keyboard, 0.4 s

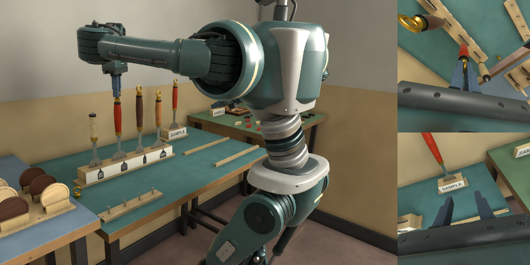R 102 294 1394, -60 50 63, 72 0 69, 42. L -287 195 1061, 0 100 0, -13 0 -99, 6. Base. Camera 502, 1 30 95, 100 -4 0

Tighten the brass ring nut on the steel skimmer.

L> d1 s1 e50 x6
